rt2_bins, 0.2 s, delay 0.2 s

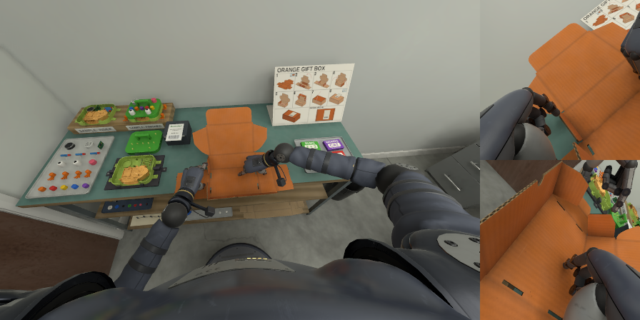R 478 -100 13, 22 -2 -98, 6 100 -1, 71, tips 16 -11 122, 15 105 124, 6 44 74, -10 40 66, -21 39 60. L 459 107 78, 55 -16 -82, -79 22 -57, 49, tips 15 -3 124, 15 -90 125, 6 -44 74, -10 -40 66, -22 -39 60. Base. Head -6 56. Camera 119 -7 670, 56 -6 -83, -10 -99 0

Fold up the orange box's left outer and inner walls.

0 128 128 128 128 128 128 105 128 128 128 128 128 128 128 128 128 128 128 128 128 128 128 122 147 126 128 128 128 125 128 128 128 128 128 128 128 128 128 128 128 128 128 128 128 128 128 128 128 128
